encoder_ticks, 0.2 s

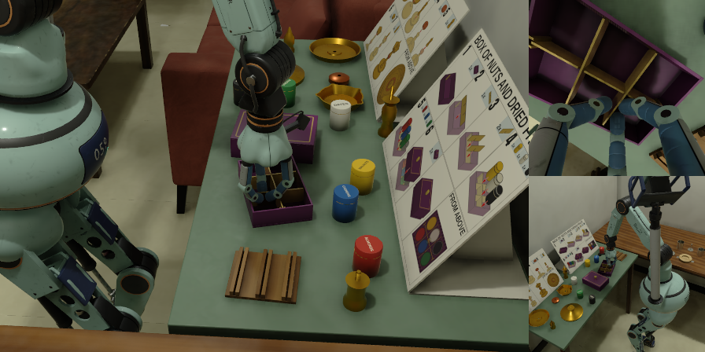R joints 15 37 116 10 21 50, 402 -104 816, -1 4 -100, 27 -96 -4, 9, tips 0 -15 147, 9 6 145, -10 6 146. Torso joints 288. Base. Camera 460 -941 1476, -6 80 -60, 100 7 0
2215,2468,3369,2160,2292,2622,9,0,-15,147,9,6,145,-10,6,146,288,0,0,2048

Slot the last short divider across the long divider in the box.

2215,2470,3368,2161,2292,2621,19,0,-16,147,18,9,148,-15,8,147,288,0,0,2048
